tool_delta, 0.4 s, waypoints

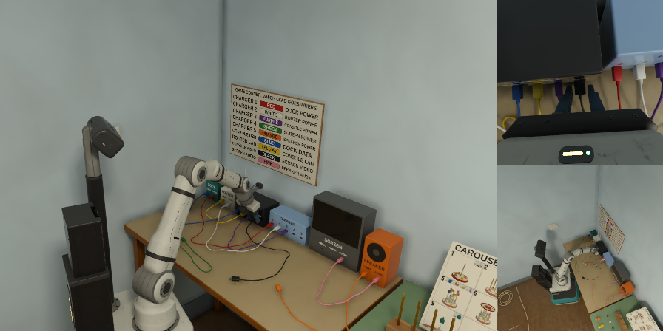R 59 927 1732, 32 90 31, 70 0 -72, 29. Base. Camera 970, 1 36 93, 100 -3 0

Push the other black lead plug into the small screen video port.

R470527441508500481504 B500500500
